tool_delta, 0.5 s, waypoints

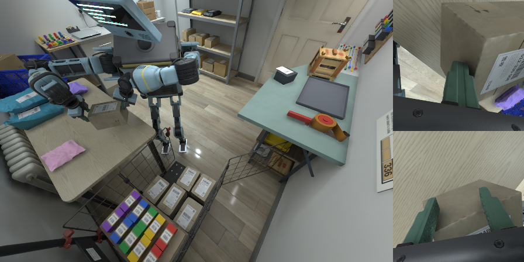R -642 552 583, -13 94 31, -22 -33 92, 54. L -449 548 643, -50 86 8, -87 -49 -9, 0. Base. Camera 1490, -1 77 64, 100 2 0

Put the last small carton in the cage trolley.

R496501500500500499499 L502506499497501500501 B501501507
